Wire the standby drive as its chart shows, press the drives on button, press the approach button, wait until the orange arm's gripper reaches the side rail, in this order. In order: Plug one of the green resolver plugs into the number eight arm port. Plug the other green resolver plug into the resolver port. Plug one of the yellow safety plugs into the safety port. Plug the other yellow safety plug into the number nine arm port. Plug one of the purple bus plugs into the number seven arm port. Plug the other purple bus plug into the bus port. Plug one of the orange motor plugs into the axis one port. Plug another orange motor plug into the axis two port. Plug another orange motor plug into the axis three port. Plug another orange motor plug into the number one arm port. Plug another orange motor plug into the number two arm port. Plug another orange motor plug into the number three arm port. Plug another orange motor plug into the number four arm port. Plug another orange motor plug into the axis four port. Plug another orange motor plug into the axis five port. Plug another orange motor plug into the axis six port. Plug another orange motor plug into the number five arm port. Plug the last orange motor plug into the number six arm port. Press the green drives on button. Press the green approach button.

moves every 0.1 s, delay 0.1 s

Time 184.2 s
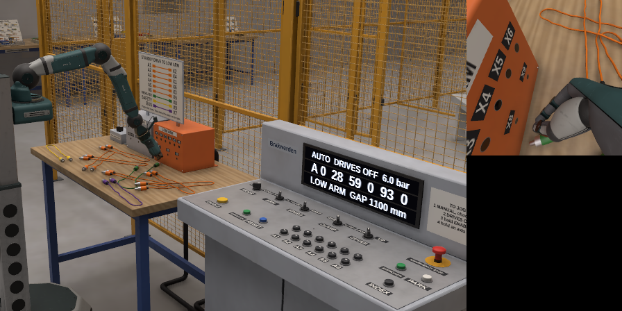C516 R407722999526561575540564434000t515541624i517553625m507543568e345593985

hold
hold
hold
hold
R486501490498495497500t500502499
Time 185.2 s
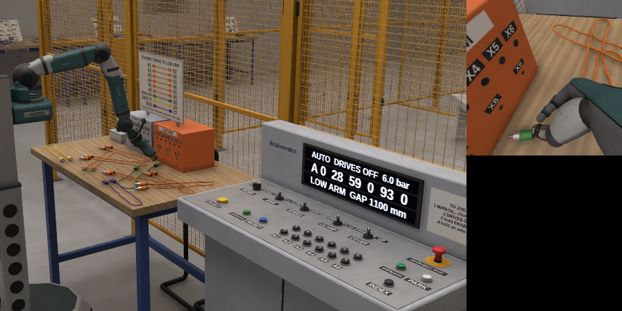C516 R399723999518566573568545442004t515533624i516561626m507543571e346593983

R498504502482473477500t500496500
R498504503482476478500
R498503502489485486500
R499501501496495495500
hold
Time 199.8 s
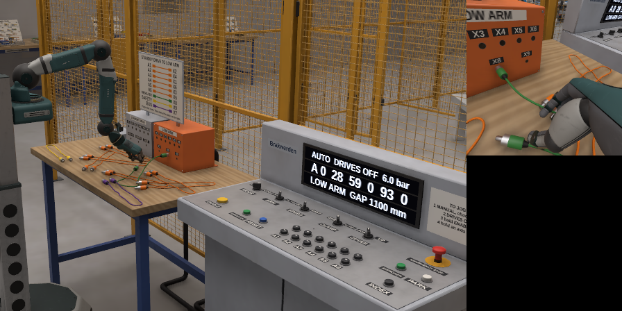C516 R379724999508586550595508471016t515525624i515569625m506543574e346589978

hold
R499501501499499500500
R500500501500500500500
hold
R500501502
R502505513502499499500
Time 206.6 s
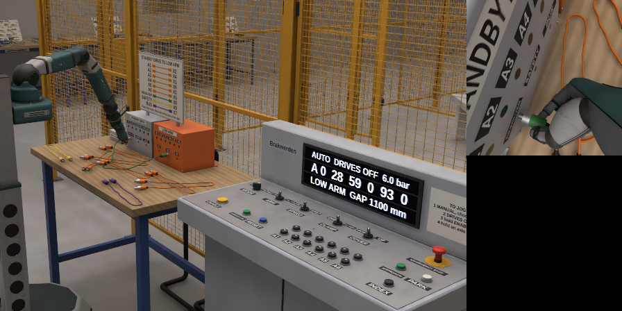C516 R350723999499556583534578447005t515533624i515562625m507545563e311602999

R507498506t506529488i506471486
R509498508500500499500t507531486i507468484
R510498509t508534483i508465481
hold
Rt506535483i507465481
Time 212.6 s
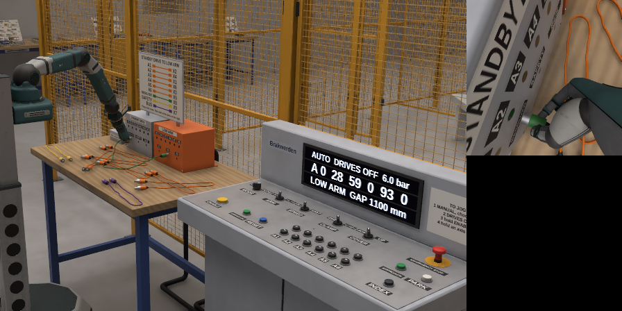C516 R352723999499557582534578447004t515534624i516561625m507545563e312602999

hold
hold
hold
hold
hold
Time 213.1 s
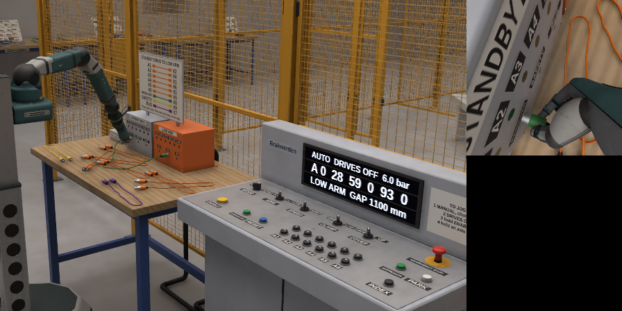C516 R352723999499557582534578447004t515534624i516561625m507545563e312602999

hold
hold
hold
hold
hold
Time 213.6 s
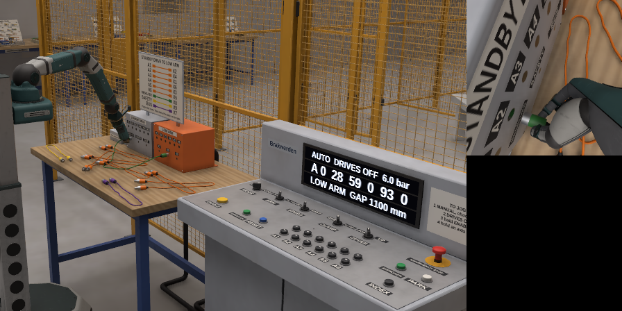C516 R352723999499557582534578447004t515534624i516561625m507545563e312602999

hold
hold
R499500499t501528487i505471486
R500500500t500511496i502488496
Rt500499500i500501500
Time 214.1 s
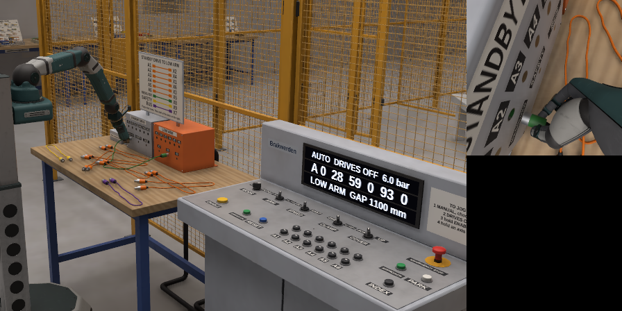C516 R352723999499557582534578447004t515534624i516561625m507545563e312602999

R499499499t501497500i500503500
R498496494t501495500i500504500
R497492487t500491500i499507500m500499505
R494485480497495498500i499508500m500499506
R490480476494487497500t500495501i499503500m500500506
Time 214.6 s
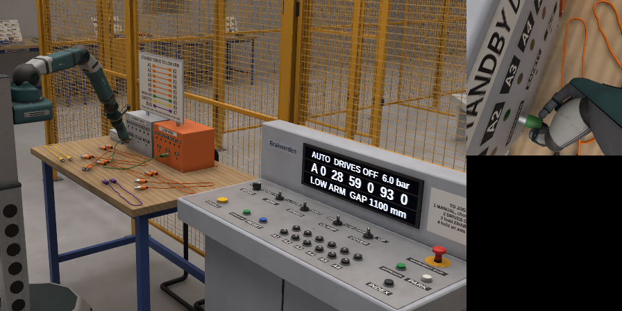C516 R351721999499557582535578447012t515528624i516567625m507544564e312599999

R484480479488473495500m500500506
R479483484482459495500m500500505
R477491488481452496500t500501500m500499504
R477498491482450497500m500500502
R477503493484450499500
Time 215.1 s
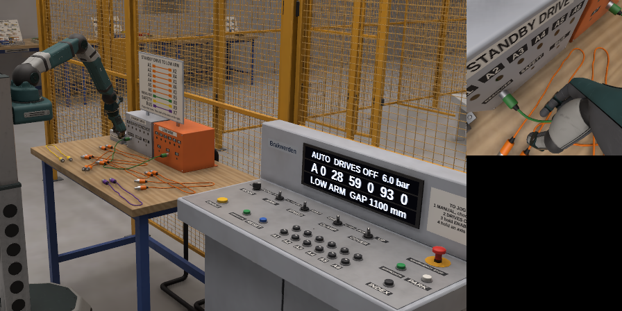C516 R341713999464575555568562461019t515523625i515570625m507543573e311586999

R476505494485450501500
R475505495486449503500
R474506495488449505500
R474506494489450507500
R474506494490450509500
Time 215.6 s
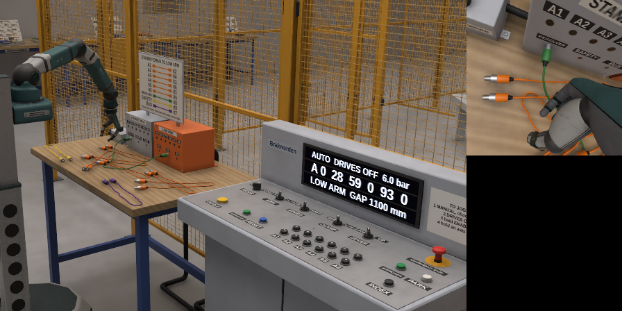C516 R326716999441579484577561519018t515524625i515570625m507543574e308593999

R474506493491449510500
R474507492492449512500
R473507492492450513500
R473506491492451515500
R474506490493452516500
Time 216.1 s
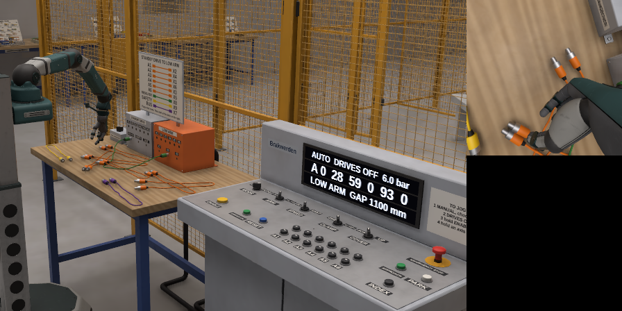C516 R312719999473562427522578558018t515524625i515570625m507543574e300607999

R474506489493452518500
R474505488493452520500
R474505487493453521500
R474505487492454523500
R474504486492455524500
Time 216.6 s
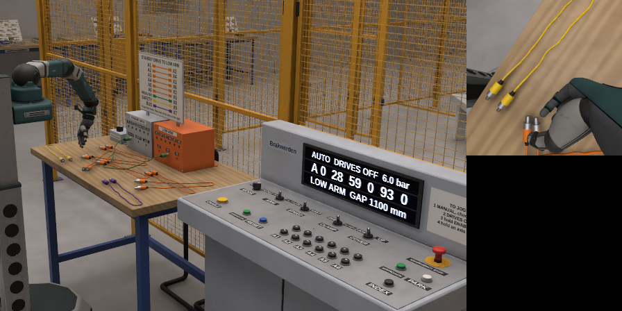C516 R299722999528552419447578532018t515524625i515570625m507543574e288618999

R475504486492456526500
R476504485491457527500
R476503485490458529500
R477503486489460530500
R477503486488461532500
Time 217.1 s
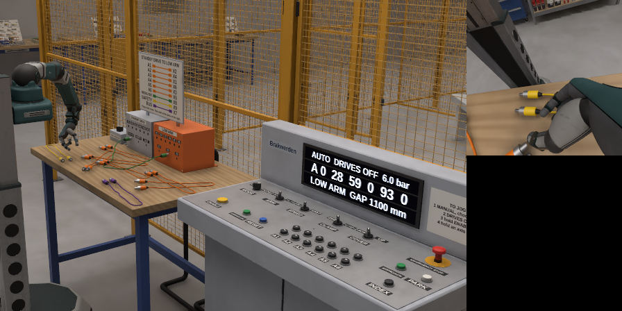C516 R286724999556564448417540461018t515524625i515570625m507543574e276622999

R479503487488465531500
R487502492493479520500
hold
hold
hold
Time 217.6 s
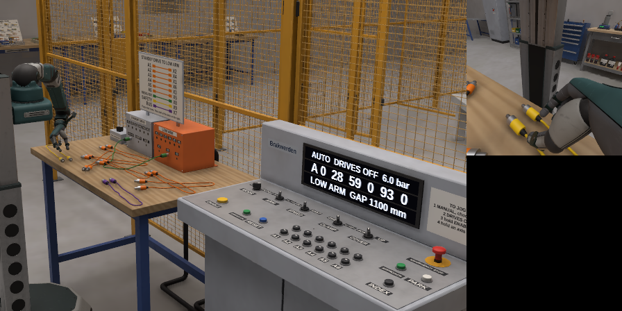C516 R277726999547580464439500421018t515524625i515570625m507543574e268625999

hold
hold
R511504492500502500500
R521509485500505501500
R521514485501505501500
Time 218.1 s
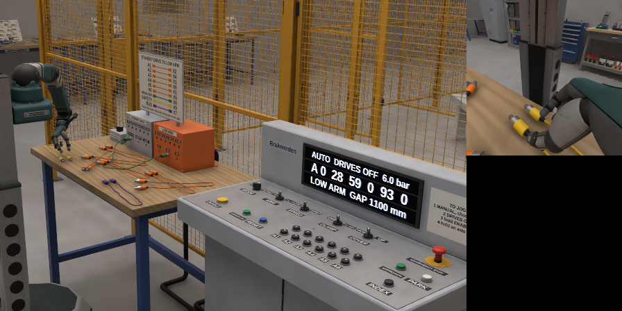C516 R280727999546580462436500423018t515524625i515570625m507543574e270625999

R514517488501503501500
R507516491500502500500
R504513495500501500500
R502508498
hold
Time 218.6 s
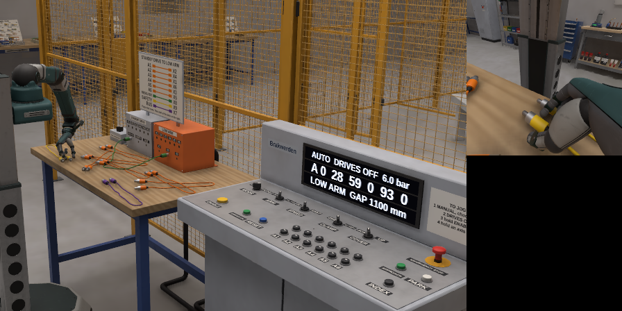C516 R286735999543581460433500426018t515524625i515570625m507543574e276628999

hold
hold
Rt500505500i500495500
R500501500
Rt500505500i500495500
Rt500505500i500494500
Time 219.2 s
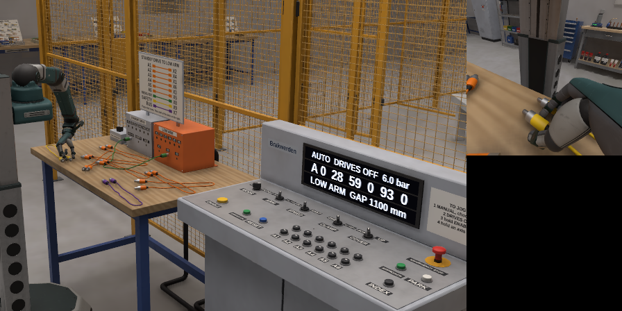C516 R286736999543581461433500426013t515527625i515567626m507543574e276629999

Rt500505500i501494500
Ri501494500
Rt500503499i501496499
R500500499501499501500t501507497i501493497m500500498
R499500497505495506500t501511496i501489496m500500497
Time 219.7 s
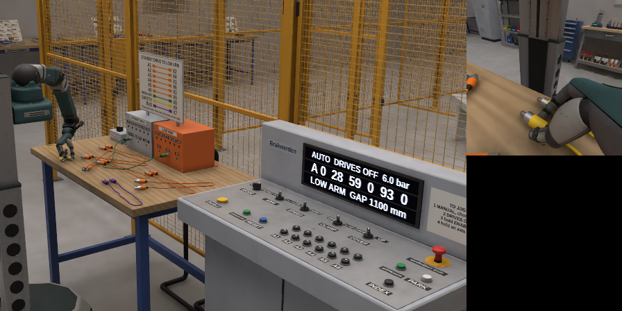C516 R286736999543581461433500426008t515530625i516563626m507543574e276629999

R498499495509489511500i501490497m500500497
R499498494510486514500m500500497
R500498494508487513500m500500497
R501499497505492508500m500500497
hold
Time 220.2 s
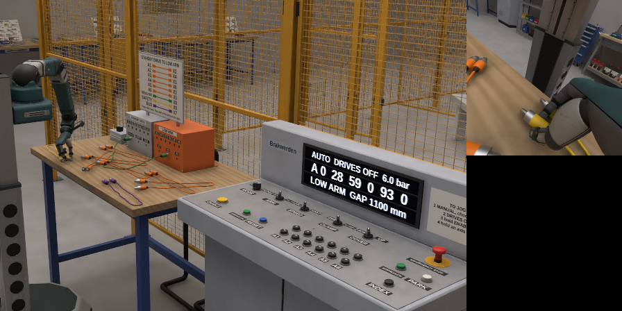C516 R285736999533592480448500415006t516531624i515562625m507544570e276615999

R500500500m500500497
hold
R500498500t501512497i502487496m500500497
R500490500t502520493i504480492m500501498
R499480501501501499500t502524491i504476490m500501498
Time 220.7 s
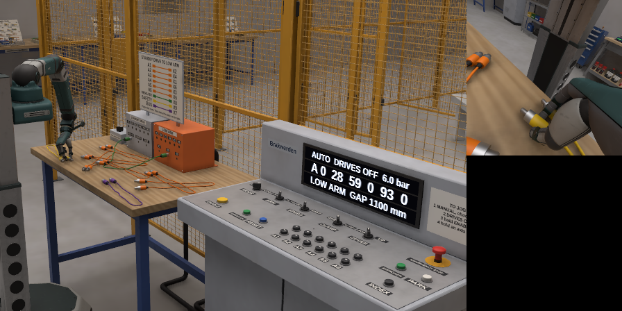C516 R285736999531593482450500413006t516531624i515562625m507544566e276613999

R495471502503508491500t502525491i504475490m500501498
R490467505505517483500t503524491
R486471507508524477500
R484478509510530474500t505524491i501476489
R488482510511534475500
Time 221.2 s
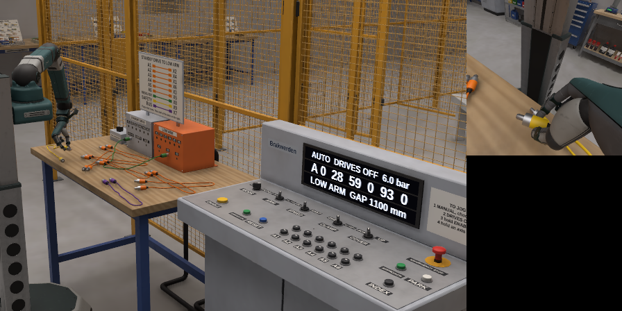C516 R281721999547586481434520427005t512533624i520560626m507545563e272598999

R494484510511536478500t508524491i499476489
R503488509510538480500
R512492509509539482500t511523491
R518495509509540484500
R520496508509541486500t512524490i502476489
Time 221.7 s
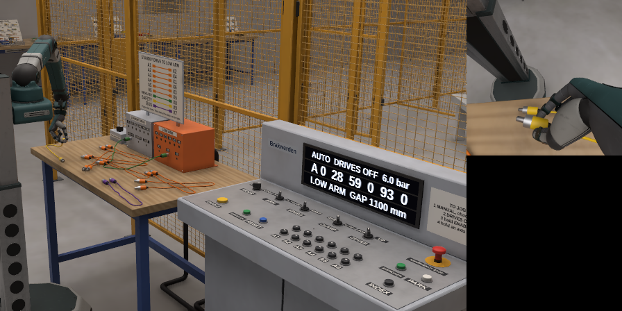C516 R280713999558568456421560488005t511533624i518560625m507545563e271589999

R521496507508541487500
R521495508508541488500
R521495508508542489500t503525490i503477490
R521495506508542490500
R521495506508542491500
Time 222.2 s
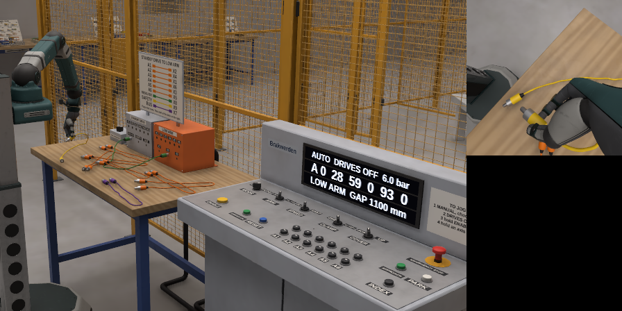C516 R290711999529565430455574550006t522532624i518561626m507545563e282584999

R521495505508542492500i495474487
R521495505508542493500t508523491i492474486
R520495504508543494500
R520494503508543495500t512524491i502476489
R521494503508542496500t508525490i503478490
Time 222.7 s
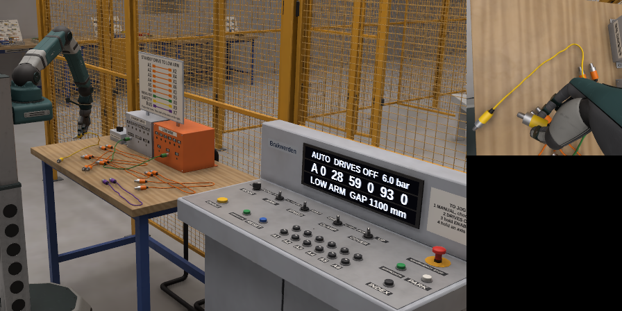C516 R300708999483575436519567572006t517532624i517560625m507545563e292577999

R521495503509543496500t503526490i504479492
R520495502510543497500
R520495501510542499500t498524491i502476490
R520495501510542500500
R521496501511542501500t497522491
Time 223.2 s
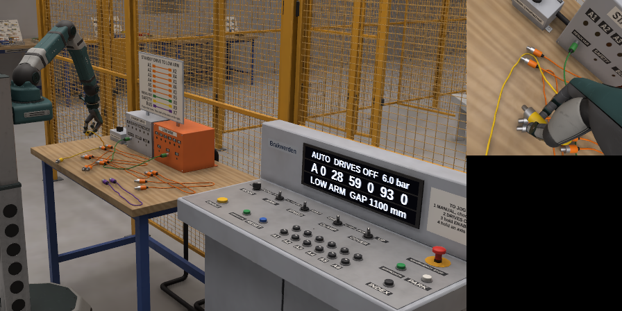C516 R310706999450584479573554543004t524534624i515561625m507545563e299570999

R522498501512542502500
R529504502512542503500
R537511505513541504500
R545518507512539504500
R550523508512536504500t498522491i505475489
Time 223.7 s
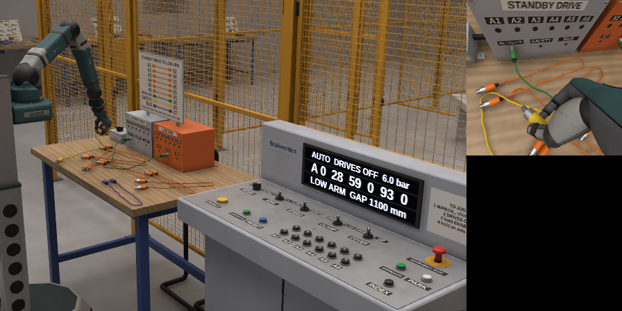C516 R324707999454580538584554490005t522533624i515561625m507545563e305570999

R552525509512534504500
R551525510511532504500t497522491
R545523511509526504500
R539520511507518502500
R529515511504510501500
